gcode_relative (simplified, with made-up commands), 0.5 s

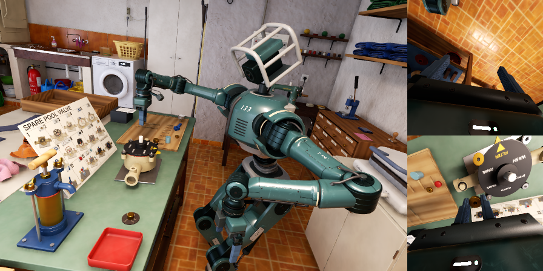R 505 -189 1024, 0 0 -100, 36 93 0, 25. L 281 403 853, 0 0 -100, 0 100 0, 110. Base. Camera 571 916 1437, -29 -88 -38, -96 27 12

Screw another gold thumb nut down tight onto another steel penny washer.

T1 G91 G1 X62.7 Y101.0 Z-13.6 A-0.2 B0.1 C26.9 S13.2
